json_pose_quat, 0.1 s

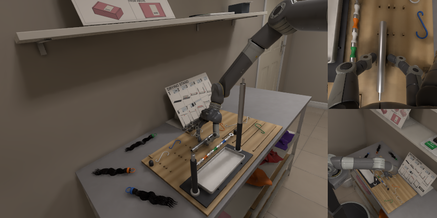R 561 -191 36, 18 52 -84, 95 -33 0, 26, tips 0 -26 176, 30 124 157, 0 23 178, -30 125 157. Base. Camera 314 541 588, 49 -76 -42, -86 -49 -12
{"arm": {"position": [0.561, -0.191, 0.036], "rotation": [0.166, -0.780, -0.557, -0.232], "gripper": 0.026, "thumb": [0.000, -0.026, 0.176], "index": [0.030, 0.124, 0.157], "middle": [0.000, 0.023, 0.178], "ring": [-0.030, 0.125, 0.157]}, "base": [0.000, 0.000, 0.000]}

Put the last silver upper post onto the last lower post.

{"arm": {"position": [0.561, -0.192, 0.034], "rotation": [0.163, -0.780, -0.557, -0.232], "gripper": 0.024, "thumb": [0.000, -0.023, 0.176], "index": [0.030, 0.125, 0.157], "middle": [0.000, 0.021, 0.178], "ring": [-0.030, 0.126, 0.157]}}
